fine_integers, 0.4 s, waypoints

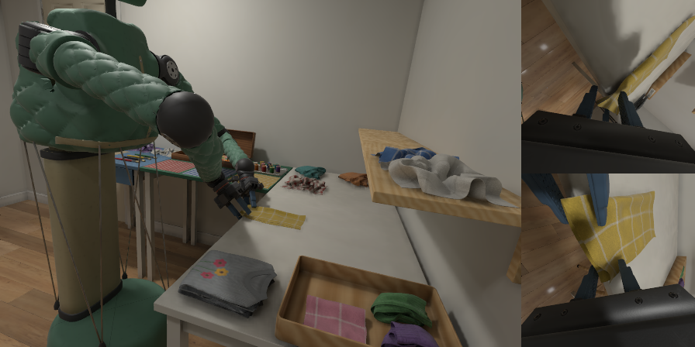R 585 81 786, 72 1 -69, 69 -7 72, 36. L 580 170 782, 43 -64 -64, 58 -34 74, 38. Base. Camera 931 -850 1213, -29 92 -25, 94 32 8
58497,8131,78630,18152,16991,7824,3641,58035,17045,78182,20434,9756,1519,3793,0,0,0

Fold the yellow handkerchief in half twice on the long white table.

57836,8108,80293,18150,16997,7808,2241,57581,17409,80166,20388,9684,1590,2180,7,-1,-4
